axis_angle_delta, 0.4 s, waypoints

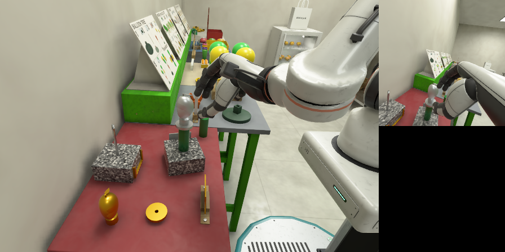R 503 -50 277, 46 -42 -78, -2 -89 46, 45, tips 22 30 177, 34 94 178, 9 98 178, -14 57 94, -30 56 85. Base. Camera 553 452 506, -3 -85 -52, -100 1 4

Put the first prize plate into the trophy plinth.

position: -0.7 4.9 -4.6; rotation: -0.20 0.58 0.79 23.5; gripper: 3.0; thumb: 0.0 0.8 0.0; index: 0.0 -0.5 0.0; middle: 0.0 -0.7 0.0; ring: 0.0 0.0 0.0; little: 0.1 0.0 0.0
base: 0.0 0.0 0.0
